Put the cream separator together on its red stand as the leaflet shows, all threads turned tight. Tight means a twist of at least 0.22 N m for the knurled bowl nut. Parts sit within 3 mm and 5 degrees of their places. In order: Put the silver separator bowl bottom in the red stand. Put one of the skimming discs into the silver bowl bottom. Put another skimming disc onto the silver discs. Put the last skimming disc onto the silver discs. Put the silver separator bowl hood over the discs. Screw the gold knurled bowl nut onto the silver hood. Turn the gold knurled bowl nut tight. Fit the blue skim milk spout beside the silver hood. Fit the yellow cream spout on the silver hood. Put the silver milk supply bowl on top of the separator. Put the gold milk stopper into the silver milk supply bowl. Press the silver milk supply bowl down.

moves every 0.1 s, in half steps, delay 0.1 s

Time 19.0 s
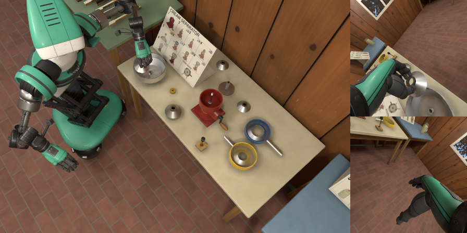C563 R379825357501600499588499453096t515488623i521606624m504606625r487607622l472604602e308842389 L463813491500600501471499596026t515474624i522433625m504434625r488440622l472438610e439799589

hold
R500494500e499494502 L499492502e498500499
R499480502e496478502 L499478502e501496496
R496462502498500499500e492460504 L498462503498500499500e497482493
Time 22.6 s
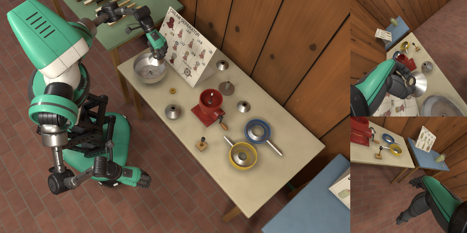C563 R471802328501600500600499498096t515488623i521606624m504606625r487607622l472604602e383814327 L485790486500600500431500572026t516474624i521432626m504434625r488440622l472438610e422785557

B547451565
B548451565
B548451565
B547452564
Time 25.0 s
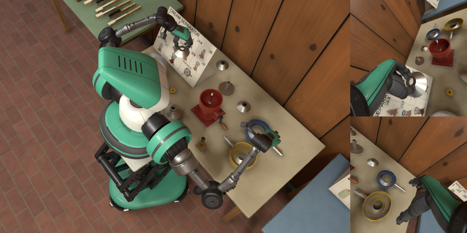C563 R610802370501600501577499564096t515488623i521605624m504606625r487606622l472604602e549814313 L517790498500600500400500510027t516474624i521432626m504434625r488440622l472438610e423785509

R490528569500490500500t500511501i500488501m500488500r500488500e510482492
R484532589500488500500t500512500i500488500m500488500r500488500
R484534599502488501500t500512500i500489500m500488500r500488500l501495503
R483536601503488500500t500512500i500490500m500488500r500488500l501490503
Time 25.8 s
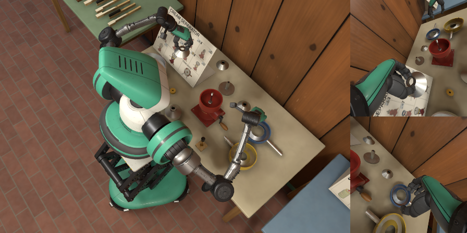C563 R603816408500600500565500576042t515518624i521575626m504575625r488575622l472578609e558810319 L518790498499600500400499510027t515474624i521432626m504434625r488440622l472438610e424785509

R484536603503486500500t500502500
R482536602501486498500t500504499i500495499m500497499
R483536601501488498500t500501500i500499500m500499500 Lt502484496m500506498
R485536602503488500500
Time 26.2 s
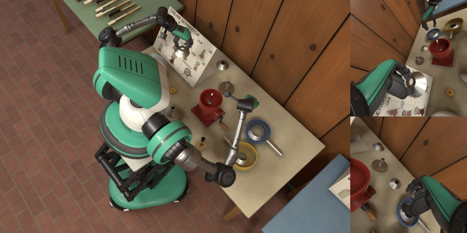C563 R600823427500600500559500581036t515521624i521572625m504572625r488573622l473575609e562815335 L518790498499600500400499510026t513475624i522433625m505434625r488440622l472438610e424785509

R485536602502488501500t500499500
R482536602500488500500
R482536602501486498500
R482536602503486500500
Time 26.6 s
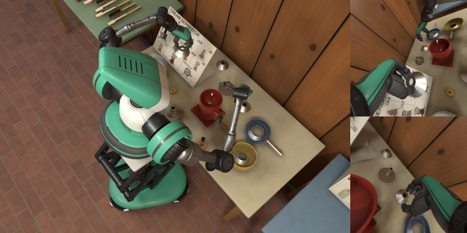C563 R595833451500600499550501587036t515521624i521572626m504572625r488573622l473575609e562817353 L518790499499600500400499510026t514475624i522433625m504434625r488440622l472438610e424785509

R482536602503488500500 Lt503483496
R482538602501488498500
R483536601501488498500
R483534598503488500500
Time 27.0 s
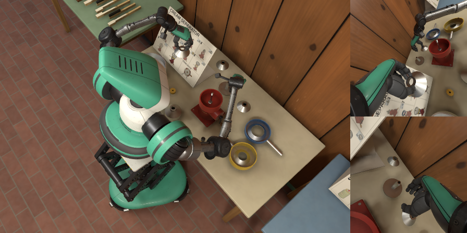C563 R591841473500600499541501591036t515521624i521572626m504572625r488573622l473575609e560817370 L518790498500600500400499510026t515475624i522433626m504434625r488440622l472438610e424785509

R487528581503490500500
R490520559501492498500
R494510533
hold
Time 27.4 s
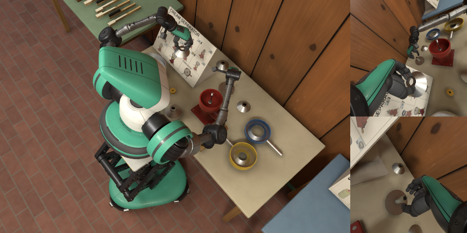C563 R589847488500600499535501594036t515521624i521572626m504572625r488573622l473575609e556813385 L518790499500600500400500510026t515475624i522433626m504434625r488440622l472438610e424785509

hold
hold
hold
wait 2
R510512497
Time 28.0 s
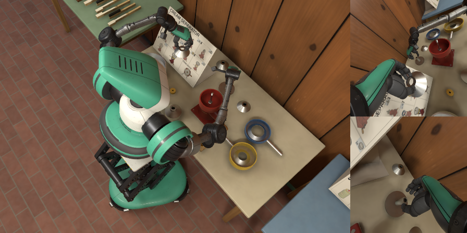C563 R589847488500600500535500594036t515521624i521572626m504572625r488573622l473575609e556813386 L518790499500600500400500510026t515475624i522433626m504434625r488440622l472438610e424785509

R516528494502500501500
R512540496
R506542499t500502500i500496500m500497500r500497500l500497500
R500536500t500504500i500494500m500495500r500495500l500495500
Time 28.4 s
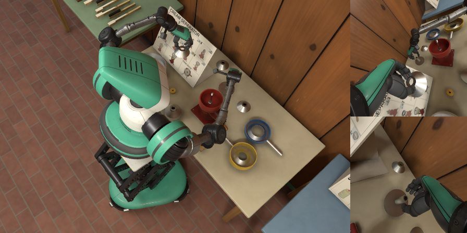C563 R591852488500600500535500594036t515521624i521572626m504572625r488573622l473575609e555814385 L518790498500600500400500510026t515475624i522433626m504434625r488440622l472438610e424785509

R498526499t500504500i500494500m500495500r500495500l500495500
R498514499t500504501i500494500m500495500r500495500l500495500
Rt500503501i500494500m500495500r500495500l500495500
Rt500504500i500494500m500495500r500495500l500495500
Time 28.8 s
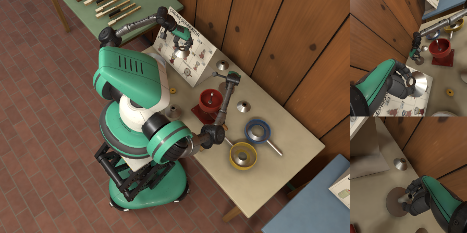C563 R591858488500600500535500594025t515525624i521565626m504566625r488567622l472569609e554815385 L518790499500600500400500510026t515475624i522433626m504434625r488440622l472438610e424785509

Rt500506500i500494500m500495500r500495500l500495500
Rt500506500i500498500m500495500r500495500l500495500
Rt500501500i500499499m500495500r500495500l500495500
Rt500500499m500495500r500494500l500495500
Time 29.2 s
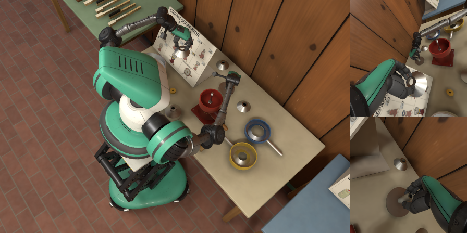C563 R591858488500600500535500594017t515529625i521561627m504560626r488560622l472563609e554815385 L518790499500600500400500510026t515475624i522433626m504434625r488440622l472438610e424785509

Rt500508498i500494498m500499499r500494500l500494500
Rt501517495i499490497m500498498
Rt501520495i499488497m500497498
hold
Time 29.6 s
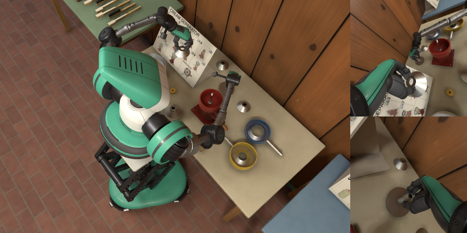C563 R591858488500600500535500594014t515530625i521561626m504558625r488554622l472556609e554815385 L518790499500600500400500510026t515475624i522433626m504434625r488440622l472438610e424785509

hold
R500488500t502518494i499487496
R500472500t503519494m501496498
R500448500501498498500t503520494i499485495
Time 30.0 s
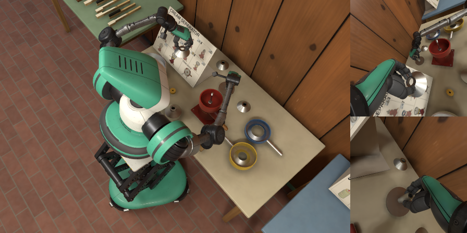C563 R591857488500600500535500594013t514532625i521562627m504558625r488553622l472555609e554815385 L518790499500600500400500510026t515475624i522433626m504434625r488440622l472438610e424785509

R498426496501494498500t503521493i500483494m500494497
R495406489500492500500t503522492m500494497
R492398480500492500500
R487398469500492500500
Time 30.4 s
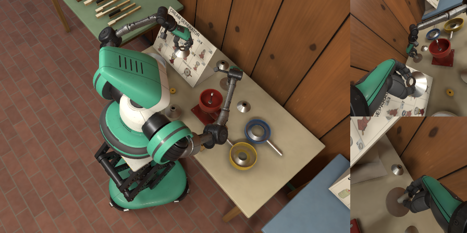C563 R590841486500600501531499595012t515532625i523562627m504558625r488553622l472555609e557813384 L518790499500600500400500510026t515475624i522433626m504434625r488440622l472438610e424785509

R482404460499490502500i497482493
R478408451499490502500
R474414443500490500500
R470424435500490500500e522492459
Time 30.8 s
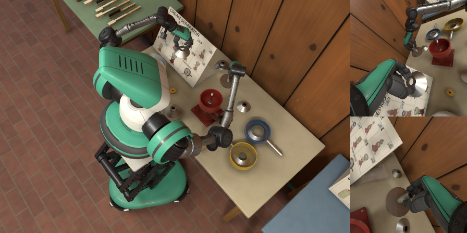C563 R586822477500600501525499597012t515532625i521562627m504557625r488553622l472555609e562810380 L518790499500600500400500510026t515475624i522433626m504434625r488440622l472438610e424785509

R467430428499490502500
R465436421499492502500
R463442417499492502500
R461448416499490502500 Lt503483495
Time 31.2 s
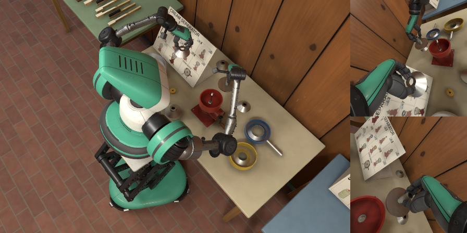C563 R580808461501600502519498598012t515532625i521562627m504557625r488553622l472555609e566809370 L518790499500600500400500510026t515475624i522433626m504434625r488440622l472438610e424785509

R463450417499490502500
R465458421497492500500e509492453
R468470431496492502500e515484444
R477488449e510488451
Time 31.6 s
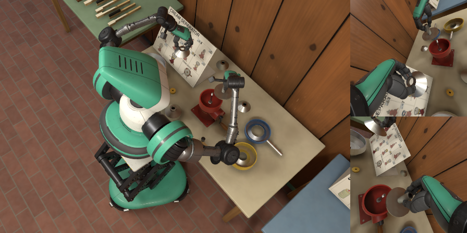C563 R572799444501600501512499599012t515532625i521562627m504557625r488553622l472555609e568809360 L518790499500600500400500510026t517474624i522433626m504434625r488440622l472438610e423785509

R486504471499496502500m501496498
R494506488 Lt500484496
hold
R498496499499500502500
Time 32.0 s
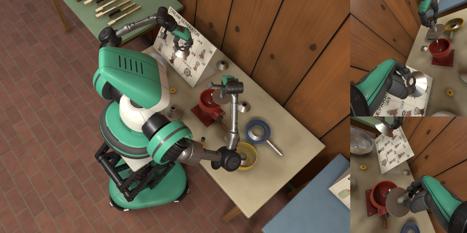C563 R570799439500600501510499600012t515532625i521562627m504557625r488553622l472555609e568809352 L518790499500600500400500510026t517474624i522433626m504434625r488440622l472438610e423785509

R498496499
hold
hold
hold
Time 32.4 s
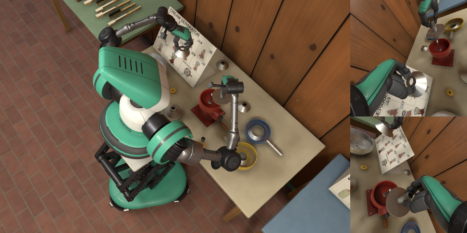C563 R570799439499600500510500600012t515532625i521562627m504558625r488553622l472555609e569808352 L518790499500600500400500510026t516475624i522433626m504434625r488440622l472438610e423785509

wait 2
R487498508503500500500
R475498519504500501500
R466500525506500502500
R463502528506500502500
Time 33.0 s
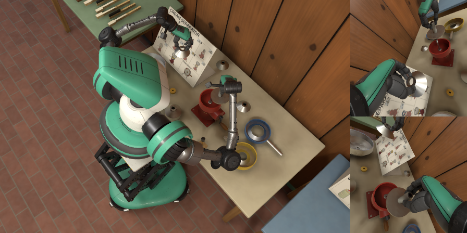C563 R568800440499600502510499600012t515532625i521562627m504558625r488553622l472555609e568809354 L518790498500600500400499510026t516475624i522433626m504434625r488440622l472438610e423785509

R466506525
R473508520504500501500
R485504511m500496499
hold
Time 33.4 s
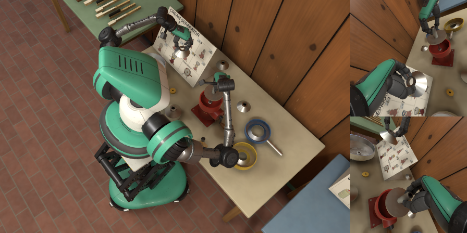C563 R561801445498600505510496599012t515532625i521562627m504558625r488553622l472555609e567811357 L518790499500600500400500510026t516475624i522433626m504434625r488440622l472438610e423785509

hold
hold
R498498499
R498502499
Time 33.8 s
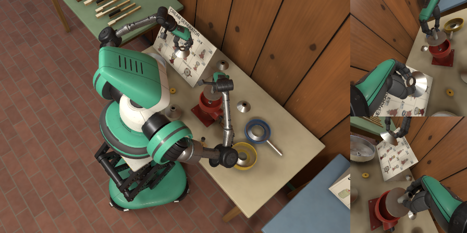C563 R559802446498600506510494599012t515532625i521562627m504558625r488553622l472555609e566812357 L518790499500600500400500510026t516475624i522433626m504434625r488440622l472438610e423785509

R500504497499502502500 Lt499484496
R500504497
R498506499
R498506499
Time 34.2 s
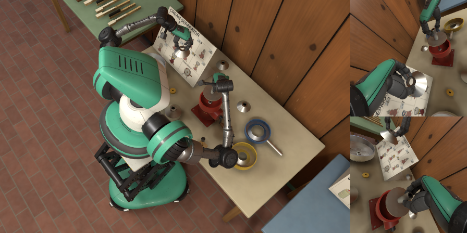C563 R559803446497600505511495599012t515532625i521562627m504558625r488553622l472555609e566812356 L518790499500600500400500510026t515475624i522433625m504434625r488440622l472438610e423785509

R498502499
hold
hold
R498514499 Lt502484496
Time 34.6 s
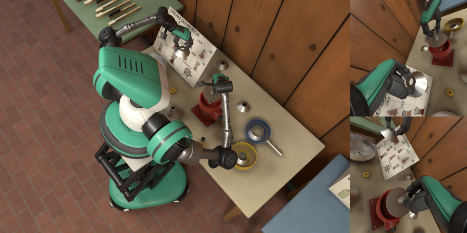C563 R559805446497600505511495599012t515532625i521562627m504558625r488553622l472555609e565813356 L518790499500600500400500510026t514475624i522433625m504434625r488440622l472438610e423785509

R498534499
R498546499
R500546497
R500548497
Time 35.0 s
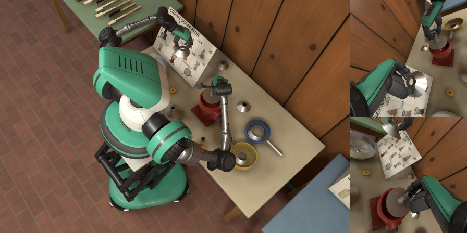C563 R559810446497600505510495599012t515532625i521562627m504558625r488553622l472555609e563816352 L518790499500600500400500510026t515475624i522433625m504434625r488440622l472438610e423785509

R498548499t502520493i499480493
R498542499
R498534499
R498526499
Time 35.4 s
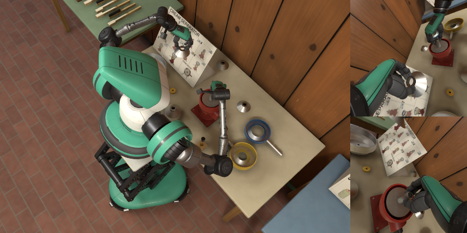C563 R559822446497600505510495599012t515533624i521562627m504558625r488553622l472555609e560819347 L518790499500600500400500510026t515475624i522433625m504434625r488440622l472438610e423785509

R498516499
R498506499
hold
hold
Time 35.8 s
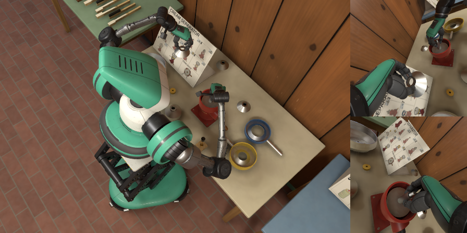C563 R559827446497600505510495599012t515533624i521562627m504558625r488553622l472555609e559821345 L518790499500600500400500510026t515475624i522433625m504434625r488440622l472438610e423785509

R498502499t501510497i499490497m500498499
Rt501500500i500499500m500499500
R500500497t500499500i500501500m500501500r500501500l500501500
Rt500499500i500502500m500502500r500502500l500502500
Rt500498500m500502500r500503500l500503500
Rt500497500i500502500m500503500r500504500l500504500
Ri500502500m500503500
Rt500499500
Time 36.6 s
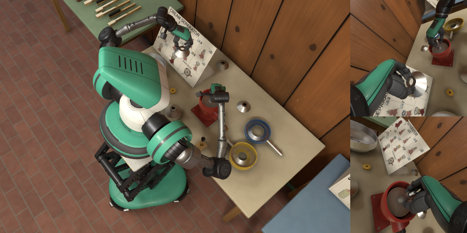C563 R559827446497600505510495599018t515530625i521565627m504561626r488555622l472557609e559821345 L518790499500600500400500510026t515475624i522433625m504434625r488440622l472438610e423785509

Rt500501500i500501499r500503500l500503500
Ri500498499r500506500l500506500
Rt500497500i500502499m500505500r500509500l500508500
R500496500t500493500i500505499m500508500r500509500l500511500 Lt503483496
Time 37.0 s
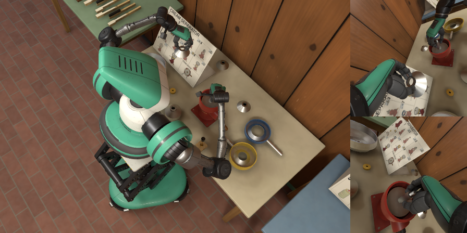C563 R559827446497600505510495599021t515529625i521567626m504563626r488560622l472562609e559821345 L518790498500600500400500510026t515475624i522433625m504434625r488440622l472438610e423785509

R500490500r500509500
R500480500r500505500
R500466500 L507500490
R500452500 L520504472
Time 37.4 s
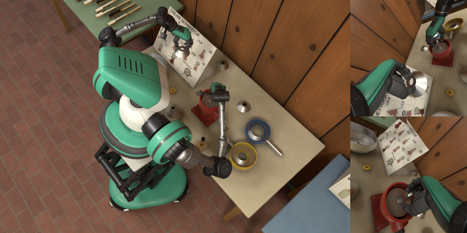C563 R559824446497600505510495599034t514522625i521571625m504571626r488571622l472573609e559820346 L518790498500600500400500510026t517475624i522433625m504434625r488440622l472438610e423785509

R504436498500502500500 L535508451501500498500
R513420495500506500500 L548510431t500484495i498511497
R533424484498512499500t501496500i500504500m500505500r500505500l501505500 L558512418502500497500
R561448472496520499500t501495500i500505500l501506500 L560512415
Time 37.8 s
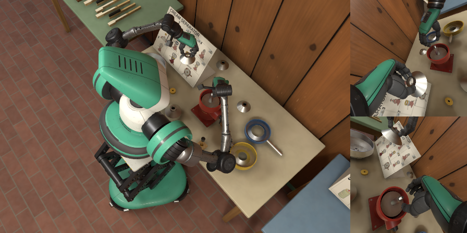C563 R560811446498600506513495599034t514522625i521571625m504571626r488571622l472573609e564816351 L525792489500600500400500510026t517475624i521433625m504434625r488440622l472438610e432787510

R581472464496524499500 L559514412501500496500
R589486460496524499500 L561514413501500496500
R590494458496524499500 L560514415
R589500460496524499500 L560516415502500497500
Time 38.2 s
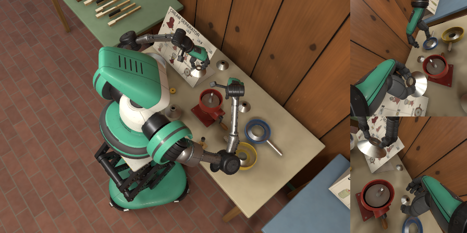C563 R579804438499600503531498595044t515517625i521576625m504576626r487576622l473579609e567810349 L540795469502600502401502510026t516475624i520433625m504434625r488440622l472438610e450790507

R577502466497522498500 L560520415
R560502474497518498500 L559526417501500496500
R539502483498510499500 L548536429501500496500
R517500493498504499500 L534550448
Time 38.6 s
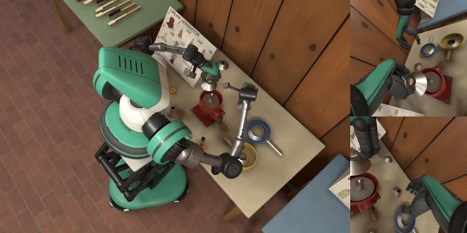C563 R595804431499600500544500590044t515517625i521576625m504576626r487576622l473579609e569807344 L554800451504600503401504510026t516475624i520433625m504434625r488440622l472438610e468792501

L521554471500500497500t499484496
R497498500 L508544489500500497500
L500528500
L499512502
